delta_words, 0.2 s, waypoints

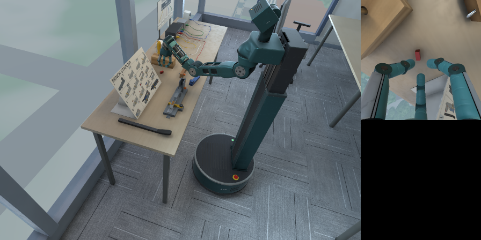R -63 935 1483, -12 99 2, 8 3 -100, 28, tips 0 -22 153, 19 11 153, -19 11 153. Base. Camera 1024, 5 72 69, 100 -7 0

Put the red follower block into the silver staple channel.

R left 19 down 30 away 1 tipnear 6 ccw 5 tipleft 1 open 1t500500500i500500500m500500500 B500500500
